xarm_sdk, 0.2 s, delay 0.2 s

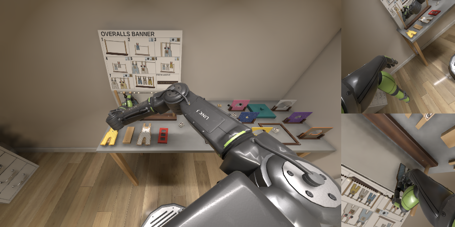R 685 -110 171, 81 -44 38, 35 -13 -93, 4, tips 19 33 106, 19 59 108, 7 45 63, -10 43 56, -22 42 51. L 326 484 239, 1 -1 -100, -81 58 -1, 96, tips 15 12 123, 21 -106 124, 4 -106 125, -13 -107 122, -28 -104 102. Base. Head -30 44. Camera 90 -35 563, 63 -36 -69, -49 -87 0
right.set_servo_cartesian([685.3, -110.2, 171.3, -67.9, 2.8, -117.4])
right.set_gripper_position(36)
right.move_thumb(19.1, 32.6, 106.1)
right.move_index(19.3, 58.8, 107.6)
right.move_middle(6.5, 44.5, 62.6)
right.move_ring(-10.2, 42.8, 55.7)
right.move_little(-22.0, 42.1, 50.6)
left.set_servo_cartesian([326.0, 483.9, 239.3, -179.4, -0.3, -125.7])
left.set_gripper_position(850)
left.move_thumb(15.0, 12.0, 123.1)
left.move_index(21.1, -105.6, 124.2)
left.move_middle(4.0, -106.2, 125.3)
left.move_ring(-12.5, -106.9, 121.5)
left.move_little(-28.1, -104.4, 102.2)
base.move(0.0, 0.0, 0.0)
head.move(-29.6, 44.0)

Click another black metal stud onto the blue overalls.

right.set_servo_cartesian([680.7, -109.7, 169.2, -67.5, 2.9, -117.7])
right.set_gripper_position(0)
right.move_thumb(19.5, 50.8, 96.3)
right.move_index(21.9, 39.7, 95.8)
right.move_middle(6.5, 44.5, 62.5)
right.move_ring(-10.3, 43.0, 55.4)
right.move_little(-21.5, 42.1, 50.6)
left.set_servo_cartesian([328.5, 483.1, 238.8, -179.5, -0.3, -125.7])
base.move(0.5, -0.1, 0.0)
